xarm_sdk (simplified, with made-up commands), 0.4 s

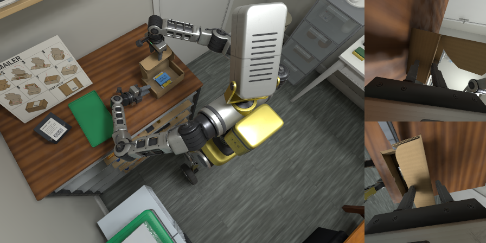R 548 63 1061, 10 1 -99, 99 11 10, 52. L 470 183 921, 11 -91 -40, 4 -40 92, 31. Base. Camera -73 398 1921, 25 -24 -94, -59 -80 5
right.set_servo_cartesian([547.6, 63.3, 1061.1, 174.2, 0.1, 96.4])
right.set_gripper_position(402)
left.set_servo_cartesian([470.1, 183.4, 920.9, 113.6, -0.3, 6.5])
left.set_gripper_position(241)
base.move(0.0, 0.0, 0.0)

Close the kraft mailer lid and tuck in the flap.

right.set_servo_cartesian([532.9, 61.6, 1050.1, 170.3, -0.2, 96.7])
right.set_gripper_position(242)
left.set_servo_cartesian([470.1, 184.3, 914.3, 114.7, -0.1, 6.6])
left.set_gripper_position(232)
